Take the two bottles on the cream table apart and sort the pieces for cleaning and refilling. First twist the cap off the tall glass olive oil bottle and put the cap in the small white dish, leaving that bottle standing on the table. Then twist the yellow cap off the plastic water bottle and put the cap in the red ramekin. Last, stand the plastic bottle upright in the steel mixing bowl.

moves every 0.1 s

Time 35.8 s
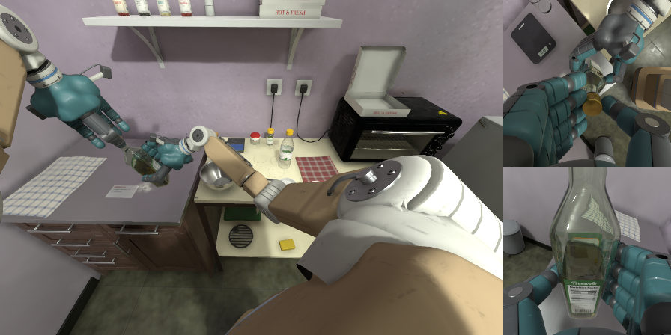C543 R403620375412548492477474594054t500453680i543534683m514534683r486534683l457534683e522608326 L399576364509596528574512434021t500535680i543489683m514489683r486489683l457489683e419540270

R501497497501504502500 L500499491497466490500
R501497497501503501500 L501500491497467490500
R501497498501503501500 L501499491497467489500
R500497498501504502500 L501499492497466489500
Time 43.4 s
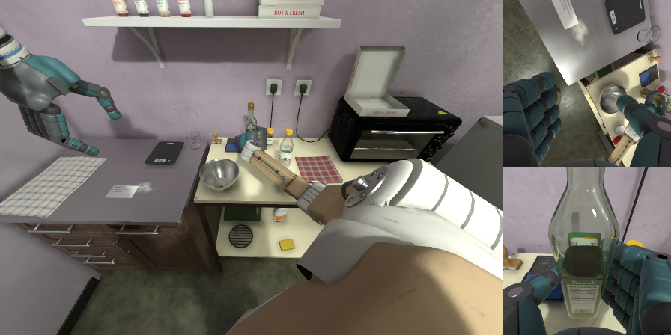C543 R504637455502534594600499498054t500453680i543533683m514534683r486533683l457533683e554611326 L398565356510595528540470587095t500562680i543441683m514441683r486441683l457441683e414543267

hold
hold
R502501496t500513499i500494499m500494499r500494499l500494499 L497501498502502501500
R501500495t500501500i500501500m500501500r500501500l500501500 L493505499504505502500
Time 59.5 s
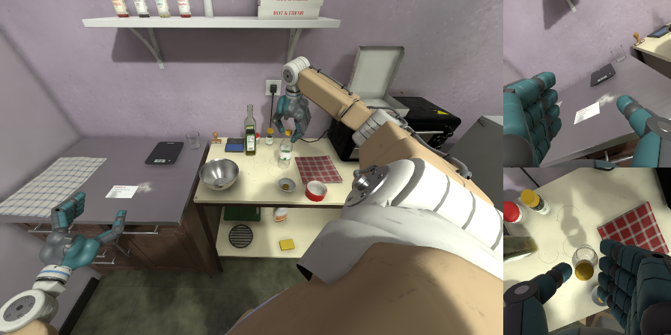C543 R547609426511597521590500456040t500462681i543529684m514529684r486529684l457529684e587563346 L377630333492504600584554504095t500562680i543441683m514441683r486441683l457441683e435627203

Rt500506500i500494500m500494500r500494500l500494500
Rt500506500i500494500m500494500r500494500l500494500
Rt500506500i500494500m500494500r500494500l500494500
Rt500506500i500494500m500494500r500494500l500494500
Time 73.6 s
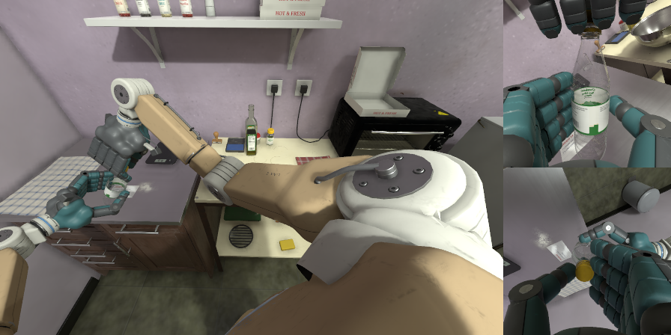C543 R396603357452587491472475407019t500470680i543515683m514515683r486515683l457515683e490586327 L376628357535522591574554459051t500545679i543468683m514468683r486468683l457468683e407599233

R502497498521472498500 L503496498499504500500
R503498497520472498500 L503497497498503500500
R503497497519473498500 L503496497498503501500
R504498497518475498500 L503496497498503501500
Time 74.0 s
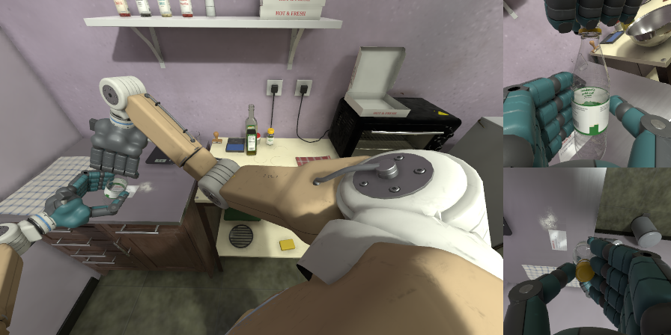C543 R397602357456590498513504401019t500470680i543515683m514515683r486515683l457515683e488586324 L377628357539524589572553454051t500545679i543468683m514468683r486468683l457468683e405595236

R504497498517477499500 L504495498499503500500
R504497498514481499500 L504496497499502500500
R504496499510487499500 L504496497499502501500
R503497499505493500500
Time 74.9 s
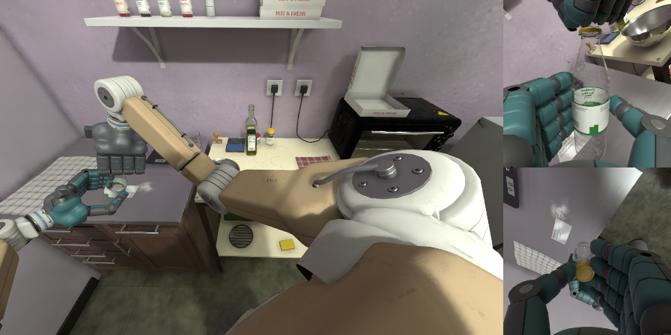C543 R398601357457590504538522410019t500470680i543515683m514515683r486515683l457515683e487588321 L376628357542526587570552451051t500545679i543468683m514468683r486468683l457468683e403590239

R509488498501500500500
R511484499
R514483499500500500500
R522482502498502502500
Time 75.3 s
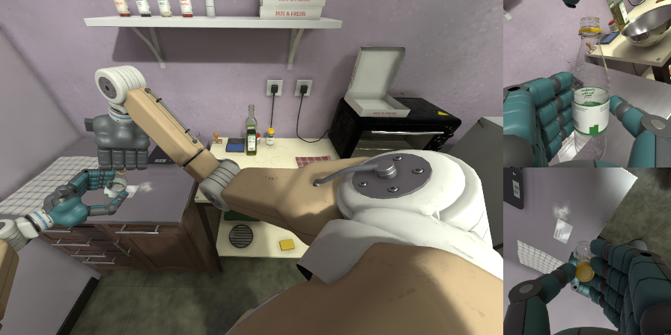C543 R403595357456590505537523410019t500470680i543515683m514515683r486515683l457515683e489588323 L376628357542526587570552451051t500545679i543468683m514468683r486468683l457468683e403590239

R531485507496504503500
R540498514492507503500
R545512518489510504500
R548521519488511504500
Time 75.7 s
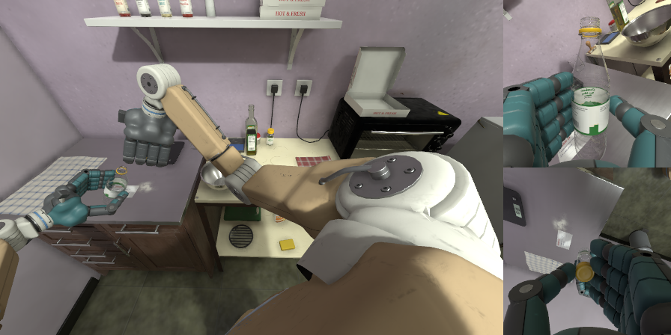C543 R419596363451587500524513404019t500470680i543515683m514515683r486515683l457515683e503592332 L376628357542526587570552451051t500545679i543468683m514468683r486468683l457468683e403590239

R547522518488512504500
R547521515489512503500
R547521513489512501500
R547520511490512500500
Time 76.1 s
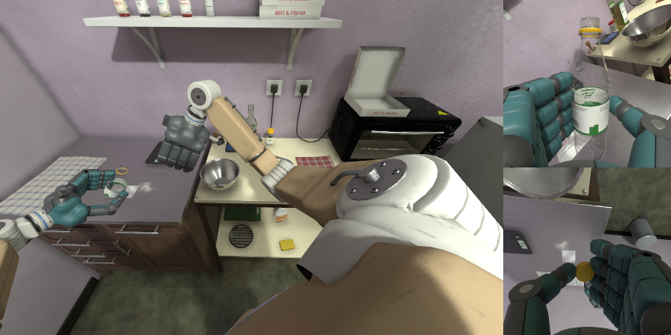C543 R439606369448585495506497400019t500470680i543515683m514515683r486515683l457515683e528598338 L376628357542526587570552451051t500545679i543468683m514468683r486468683l457468683e402590238

R547519510490512500500
R548520510490513500500
R548519509490513499500
R548518508490513498500
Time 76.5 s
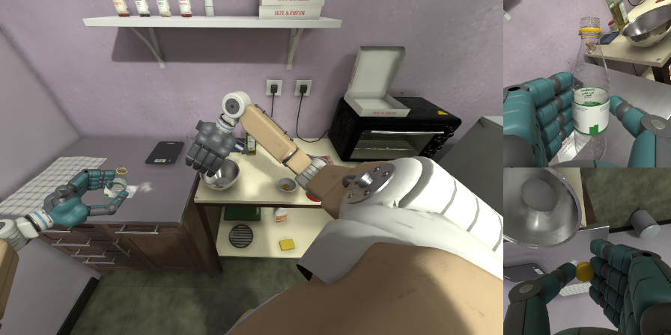C543 R460615374447585492486483403019t500470680i543515683m514515683r486515683l457515683e553598339 L376628357542526587570552451051t500545679i543468683m514468683r486468683l457468683e402590238

R548517507491513498500
R549516506491513497500
R550515506490514496500
R550514505491514496500
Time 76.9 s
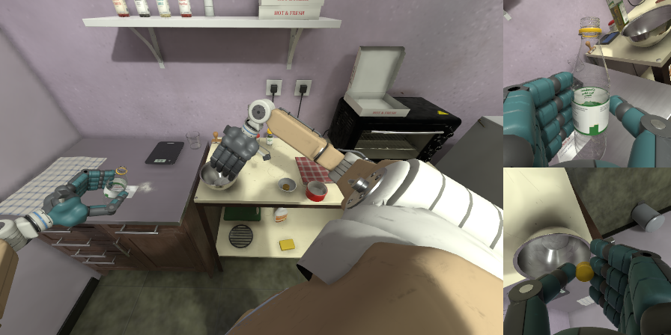C543 R478622377449586491468471410019t500470680i543515683m514515683r486515683l457515683e577591338 L376628357542526587570552451051t500545679i543468683m514468683r486468683l457468683e402590239

R550513505491514495500
R550511504491514494500
R551511504491515493500
R551509503491515492500
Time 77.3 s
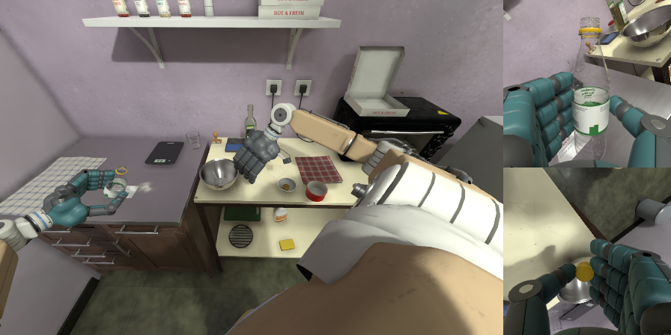C543 R500628379454588490447463424019t500470680i543515683m514515683r486515683l457515683e595579334 L376628357542526587570552451051t500545679i543468683m514468683r486468683l457468683e401589239

R551508503491515491500
R551506502492515490500
R551504501492515489500
R552502501491516488500
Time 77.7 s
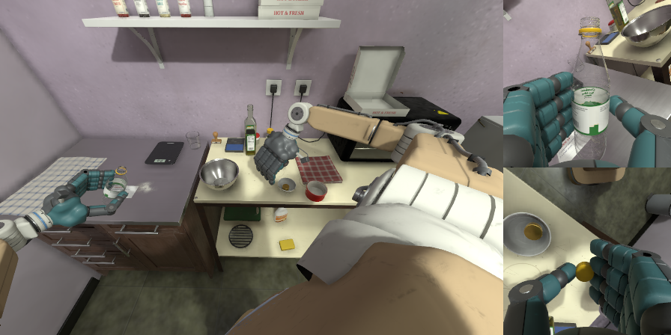C543 R525632381466593486423465447019t500470680i543515683m514515683r486515683l457515683e605564332 L375628357542526587570552451051t500545679i543468683m514468683r486468683l457468683e401589239

R552502500492516487500
R553501499492516487500
R552499498492516487500
R552498497493516486500
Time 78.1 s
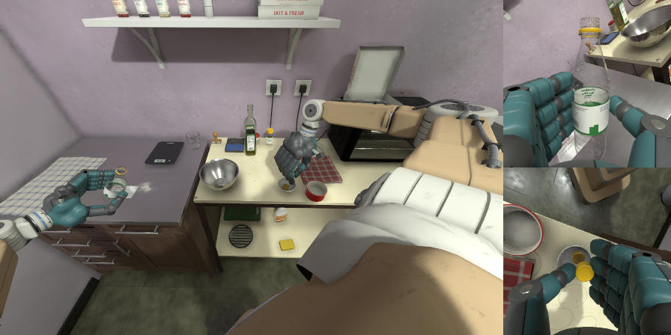C543 R547634382481596481407476472019t500470680i543515683m514515683r486515683l457515683e610551330 L375628357542526587570552451051t500545679i543468683m514468683r486468683l457468683e401589239

R552498495493516485500
R552498494494516485500
R550501493495515486500
R541507492496512488500
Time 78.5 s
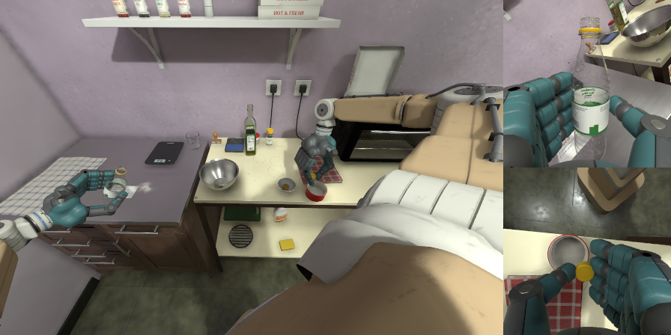C543 R567634381494597476400493494019t500470680i543515683m514515683r486515683l457515683e612542329 L375628357542526587570552451051t500545679i543468683m514468683r486468683l457468683e401589239

R530514493498508492500
R515517495499504496500
R504515496
R498508497
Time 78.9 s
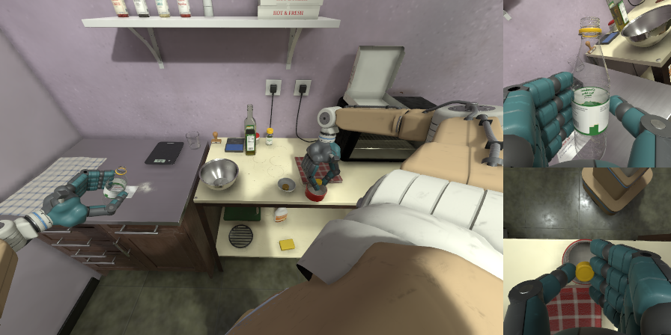C543 R574642379499596473400500502019t500470680i543515683m514515683r486515683l457515683e612550327 L375628357542526587570552451051t500545679i543468683m514468683r486468683l457468683e400589239

hold
hold
R501497497
Rt500517495i500492497m500490496r500490496l500493497
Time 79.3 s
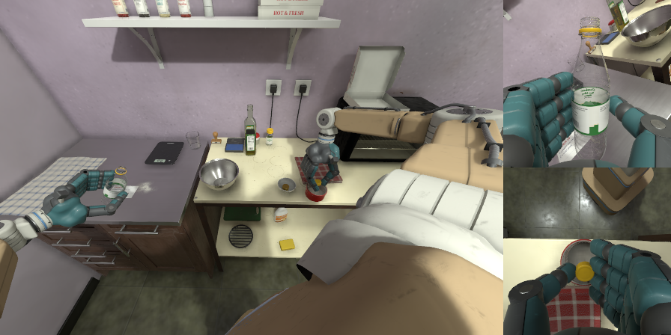C543 R574643379500596474400500502019t500470680i543515683m514515683r486515683l457515683e613552327 L375628357542526587570552451051t500545679i543468683m514468683r486468683l457468683e401589239

R501497497t500506499i500497499m500497499r500497499l500497499
R501495497t500499500i500501500m500501500r500501500l500501500
Rt500499500i500502500m500502500r500502500l500502500
Rt500499500i500502500m500502500r500502500l500502500 L501497497
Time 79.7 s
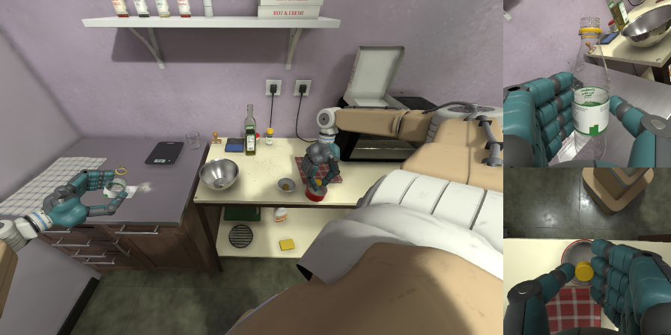C543 R574642379500596474400500502024t500467681i543517684m514517684r486517684l457517684e613550327 L375628357542526587570552451051t500545679i543468683m514468683r486468683l457468683e401589239

Rt500498500i500502500m500502500r500502500l500502500
R501496498t500495500i500507500m500507500r500507500l500507500
R501495498t500487500i500516500m500516500r500516500l500516500
R501493498t500483500i500517500m500519500r500519500l500517500
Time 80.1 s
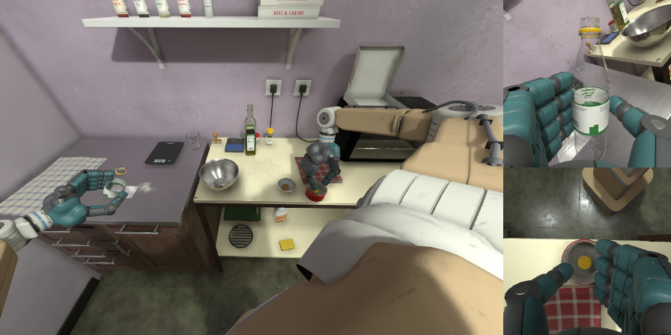C543 R574642379500596474400500502039t500461681i543527684m514527684r486527684l457527684e613550327 L375628357542526587570552451051t500545679i543468683m514468683r486468683l457468683e401589239

R501488498t500483500i500518500m500519500r500519500l500518500
R501481497t500489500i500515500m500515500r500515500l500515500
R494471496500502502500t500495500
R484465496498503505500t500500499i500505500m500505500r500505500l500505500
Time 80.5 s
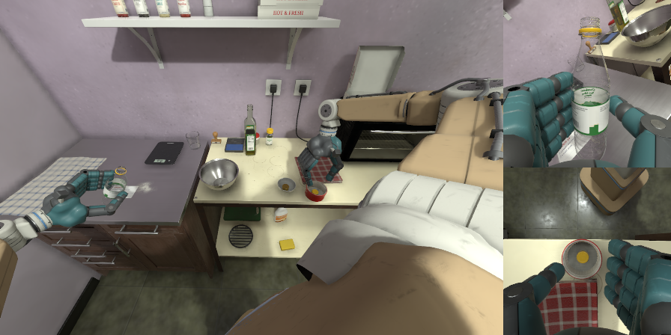C543 R572633379497596473400498503068t500450681i543543684m514543684r486543684l457543684e612539328 L375628357542526587570552451051t500545679i543468683m514468683r486468683l457468683e400589239

R471471495496506509500t500502500
R460480493495508513500t500503500
R454487491495509515500t500502500
R452491490495509515500
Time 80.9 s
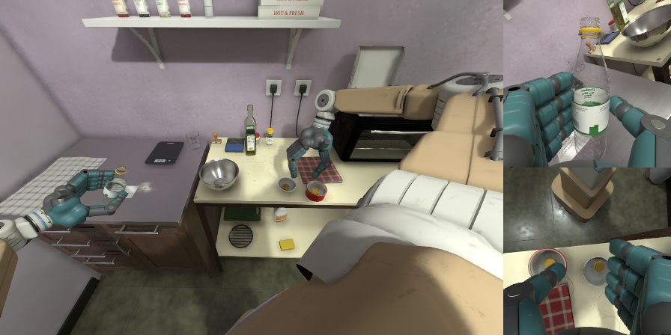C543 R554626378477592468403481516066t500452681i543544684m514544684r486544684l457544684e610537330 L375628357542526587570552451051t500545679i543468683m514468683r486468683l457468683e401589239

R451493490495509515500
R450493490495509515500
R450493491495509514500
R450493491495509514500
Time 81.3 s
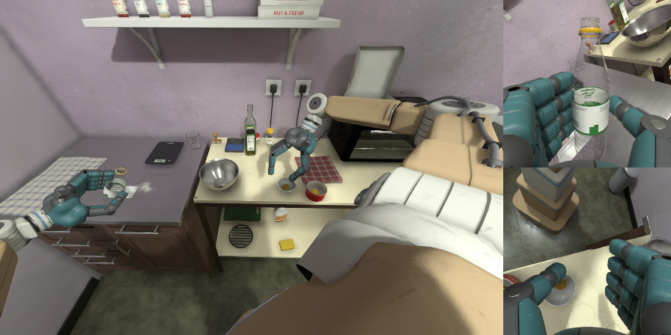C543 R531624375455582466412464530066t500452680i543544684m514544684r486544684l457544684e610549331 L375628357542526587570552451051t500545679i543468683m514468683r486468683l457468683e401589239

R451492491495508513500
R451491492495507512500
R451490492495507511500
R451490493495507510500
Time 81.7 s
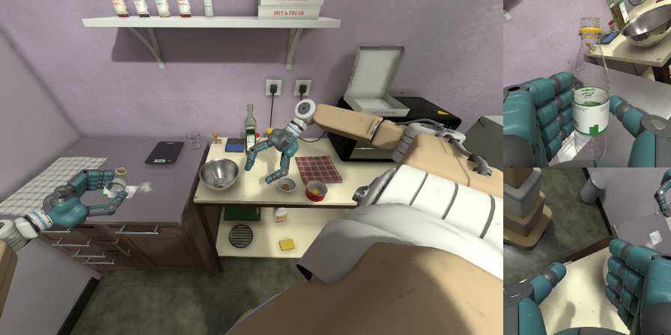C543 R510620372439571465422454543066t500452680i543544684m514544684r486544684l457544684e606563332 L375628357542526587570552451051t500545679i543468683m514468683r486468683l457468683e401589239

R451489494495507509500
R450488494495506508500
R451488495495505507500
R451487495495505506500
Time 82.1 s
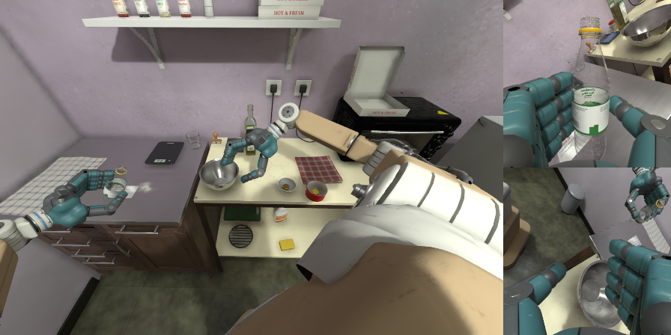C543 R487616371429561465431450553066t500452680i543544684m514544684r486544684l457544684e595579334 L375628357542526587570552451051t500545679i543468683m514468683r486468683l457468683e401589239

R451487496495505506500
R451486496495505505500
R451486496495505504500 L503497496
R451486497495505504500
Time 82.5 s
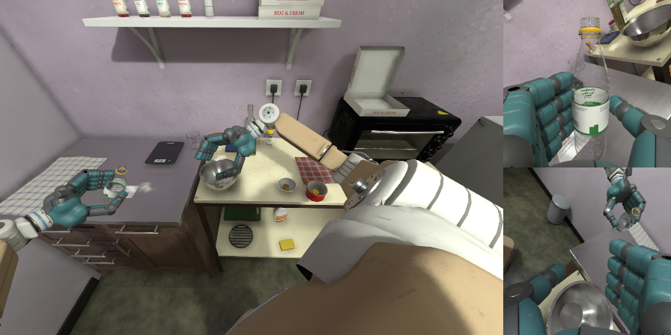C543 R468611370423554465438450560066t500452680i543544684m514544684r486544684l457544684e579591336 L375628357542526587570552451051t500545679i543468683m514468683r486468683l457468683e401589239

R451486498495504504500
R451485497495504503500
R451485497495504502500
R451486497496504502500
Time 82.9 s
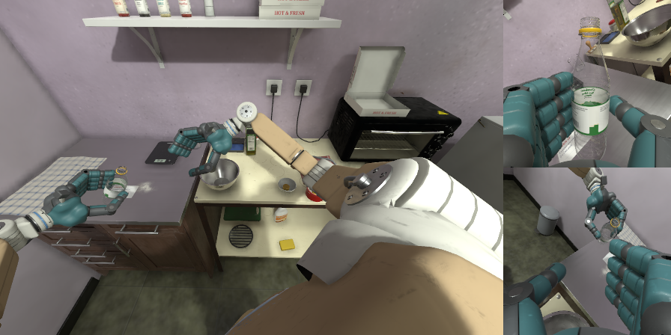C543 R447606369420548465443453568066t500452680i543544684m514544684r486544684l457544684e559598338 L376628357542526587570552451051t500545679i543468683m514468683r486468683l457468683e402589239

R451486496496504502500
R451486496495504502500
R451487495495503501500
R451489494496503501500
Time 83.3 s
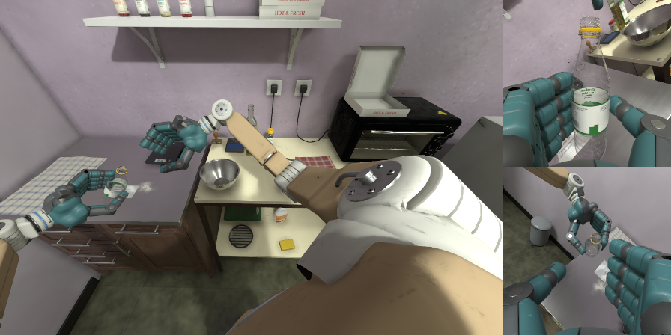C543 R422600368417543465447459574066t500452680i543544684m514544684r486544684l457544684e538600338 L376628357542526587570552451051t500545679i543468683m514468683r486468683l457468683e402590239

R454493493497503500500
R459497492498503500500
R471502491
R482505492
